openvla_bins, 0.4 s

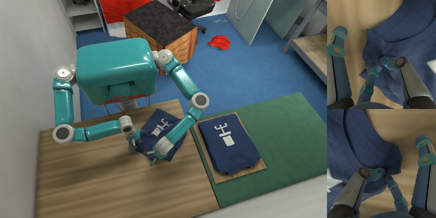R -161 204 1128, 17 59 79, -86 -30 40, 0, tips 0 -1 120, 75 0 122, 0 13 120, -76 0 121. L -32 264 1088, -18 40 90, -85 -52 7, 0, tips 0 6 122, 75 0 122, 0 -5 125, -75 0 122. Base. Camera 1132, 0 -50 -86

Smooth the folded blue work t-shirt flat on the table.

131 126 127 128 128 128 0 128 128 128 128 128 128 128 128 128 128 128 128 131 134 123 128 128 128 0 128 128 128 128 128 128 128 128 128 128 128 128 128 128 128
